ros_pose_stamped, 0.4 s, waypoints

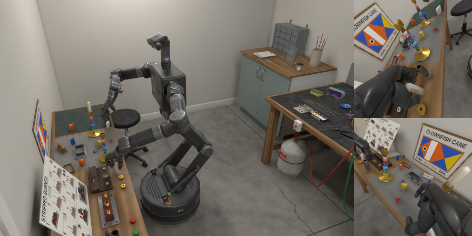R 404 -7 983, -11 32 -94, 94 34 0, 37, tips 15 11 113, 15 83 114, 6 43 74, -10 40 66, -22 39 60. L 444 411 909, 0 0 -100, -65 76 0, 35, tips 15 -22 125, 23 -72 125, 6 -72 125, -10 -40 66, -22 -39 60. Base. Camera 522 1670 1943, -29 -81 -51, -94 34 -1
right_pose: {position: {x: 0.4039, y: -0.0065, z: 0.9826}, orientation: {x: -0.564, y: -0.807, z: -0.100, w: 0.141}}
right_gripper: {position: 0.0367}
right_thumb: {thumb_x: 0.0146, thumb_y: 0.0114, thumb_z: 0.1128}
right_index: {index_x: 0.0149, index_y: 0.0828, index_z: 0.1135}
right_middle: {middle_x: 0.0064, middle_y: 0.0433, middle_z: 0.0741}
right_ring: {ring_x: -0.0098, ring_y: 0.0402, ring_z: 0.0657}
right_little: {little_x: -0.0216, little_y: 0.0389, little_z: 0.0598}
left_pose: {position: {x: 0.4441, y: 0.4113, z: 0.9092}, orientation: {x: -0.345, y: 0.938, z: 0.002, w: 0.001}}
left_gripper: {position: 0.0348}
left_thumb: {thumb_x: 0.0146, thumb_y: -0.0223, thumb_z: 0.1246}
left_index: {index_x: 0.0235, index_y: -0.0720, index_z: 0.1251}
left_middle: {middle_x: 0.0062, middle_y: -0.0722, middle_z: 0.1254}
left_ring: {ring_x: -0.0097, ring_y: -0.0402, ring_z: 0.0657}
left_little: {little_x: -0.0216, little_y: -0.0390, little_z: 0.0595}
base: {forward: 0.0000, left: 0.0000, turn_left: 0.000}

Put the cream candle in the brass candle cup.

right_pose: {position: {x: 0.4039, y: -0.0063, z: 0.9825}, orientation: {x: -0.564, y: -0.807, z: -0.100, w: 0.141}}
right_gripper: {position: 0.0369}
right_thumb: {thumb_x: 0.0139, thumb_y: 0.0113, thumb_z: 0.1123}
right_index: {index_x: 0.0143, index_y: 0.0834, index_z: 0.1137}
right_middle: {middle_x: 0.0064, middle_y: 0.0431, middle_z: 0.0736}
right_little: {little_x: -0.0214, little_y: 0.0389, little_z: 0.0599}
left_pose: {position: {x: 0.4435, y: 0.4129, z: 0.9085}, orientation: {x: -0.345, y: 0.939, z: 0.002, w: 0.001}}
left_gripper: {position: 0.0352}
left_thumb: {thumb_x: 0.0147, thumb_y: -0.0219, thumb_z: 0.1247}
left_index: {index_x: 0.0234, index_y: -0.0722, index_z: 0.1252}
left_middle: {middle_x: 0.0062, middle_y: -0.0725, middle_z: 0.1254}
left_ring: {ring_x: -0.0098, ring_y: -0.0402, ring_z: 0.0658}
left_little: {little_x: -0.0214, little_y: -0.0390, little_z: 0.0596}
